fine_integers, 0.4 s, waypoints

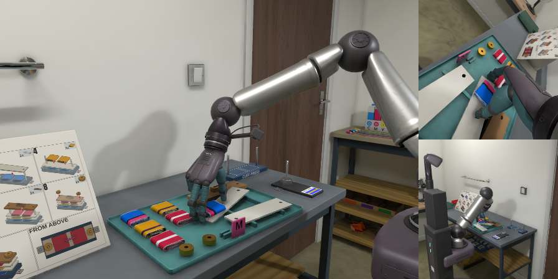R 479 263 30, 3 -14 -99, -19 97 -14, 91, tips 15 -6 124, 23 100 126, 6 100 125, -10 40 66, -21 39 59. Base. Camera -50 785 355, 70 -68 -21, -70 -72 0
47868,26297,2964,-3009,31042,-2251,9092,1503,-608,12418,2329,9968,12568,617,9999,12545,-986,4005,6598,-2141,3885,5941,0,0,0

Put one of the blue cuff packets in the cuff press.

47883,26231,2551,-2945,31078,-2098,9123,1519,-634,12412,2324,9990,12563,614,10021,12543,-988,4007,6611,-2115,3888,5947,6,-4,0
